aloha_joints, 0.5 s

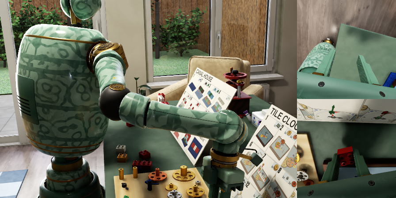R joints 119 128 -110 73 -137 105 111, 52 -742 55, -14 2 -99, -27 -96 2, 30. L joints 64 67 -53 123 123 -124 -27, 417 322 131, -1 1 -100, 87 -50 -1, 48. Torso joints 254. Base. Camera -540 -1223 560, 60 75 -27, 77 -63 -4
[1.124, 1.178, -0.931, 2.145, 2.140, -2.157, -0.469, 0.44, 2.076, 2.235, -1.923, 1.277, -2.399, 1.836, 1.939, 0.28, 0.254, 0.000, 0.000, 0.000]

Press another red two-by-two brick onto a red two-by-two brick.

[1.118, 1.177, -0.930, 2.143, 2.133, -2.153, -0.474, 0.44, 1.904, 2.278, -1.746, 1.741, -2.410, 1.998, 1.919, 0.01, 0.255, 0.000, 0.000, 0.000]
